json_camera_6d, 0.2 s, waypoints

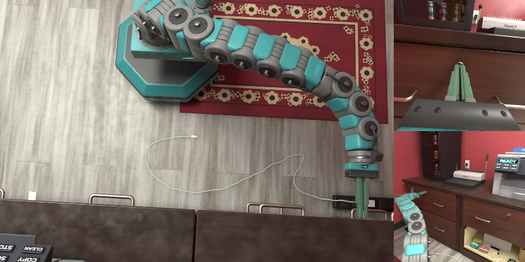R 458 228 1080, -6 98 -17, -100 -5 1, 2. Camera 1780, 0 -17 -99
{"arm": {"position": [0.458, 0.228, 1.080], "rotation": [-0.005, -0.169, -0.986, -0.998, -0.053, 0.015], "gripper": 0.002}}

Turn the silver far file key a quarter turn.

{"arm": {"position": [0.458, 0.230, 1.080], "rotation": [-0.300, -0.181, -0.937, -0.952, -0.001, 0.305], "gripper": 0.000}}
